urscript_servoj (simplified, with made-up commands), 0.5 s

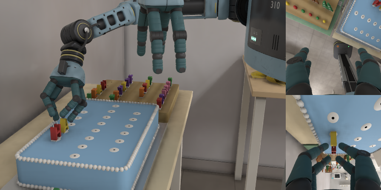R joints 88 25 -100 65 -66 48 54, 633 -37 989, 24 54 -81, -92 40 0, 22, tips 18 -18 131, 19 20 131, -19 13 129, -19 -14 129. L joints 130 50 -110 100 -63 97 -42, 453 225 1184, 0 0 -100, 0 -100 0, 112, tips 19 66 131, 19 -66 131, -19 -66 131, -19 66 131. Torso joints 747. Base. Camera 603 815 1314, -19 -93 -31, -98 20 1
right: servoj([1.5421, 0.4390, -1.7491, 1.1409, -1.1590, 0.8382, 0.9453])
right: rq_move(205)
right: set_thumb([0.018, -0.018, 0.131])
right: set_index([0.019, 0.020, 0.131])
right: set_middle([-0.019, 0.013, 0.129])
right: set_ring([-0.019, -0.014, 0.129])
left: servoj([2.2689, 0.8717, -1.9140, 1.7482, -1.1075, 1.7001, -0.7408])
left: rq_move(0)
left: set_thumb([0.019, 0.066, 0.131])
left: set_index([0.019, -0.066, 0.131])
left: set_middle([-0.019, -0.066, 0.131])
left: set_ring([-0.019, 0.066, 0.131])
set_torso([0.747])
set_base([0.000, 0.000, 0.0000])

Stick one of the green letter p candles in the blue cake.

right: servoj([1.6357, 0.8359, -1.7603, 1.5585, -1.1909, 0.8742, 0.9829])
right: rq_move(203)
right: set_thumb([0.018, -0.019, 0.131])
right: set_index([0.019, 0.019, 0.131])
right: set_middle([-0.019, 0.018, 0.131])
right: set_ring([-0.019, -0.019, 0.130])
set_base([0.000, 0.000, -0.0002])
